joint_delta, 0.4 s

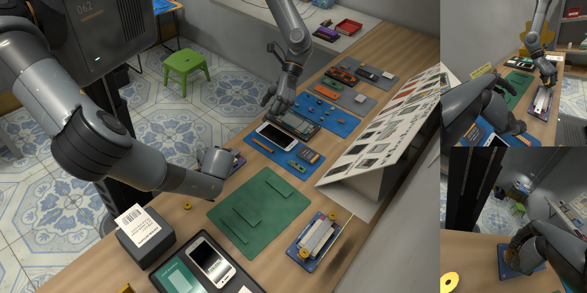R joints 74 29 -121 80 -30 37 63, 349 25 57, -3 2 -100, -71 71 4, 17, tips 15 31 123, 25 64 124, 6 65 124, -13 42 57. L joints 44 87 -70 107 137 -45 -45, 430 263 186, -37 -28 -88, -61 79 0, 38, tips 17 -9 124, 27 -83 125, 6 -44 75, -13 -40 67. Torso joints 860. Base. Camera 682 -429 819, -35 57 -75, 84 54 2

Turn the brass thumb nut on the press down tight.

R458601499661546181686485t507530487i499484494m500485494r500501499 L500500500499500499499500t500500500i500500500m500500500r500500500 B500500500
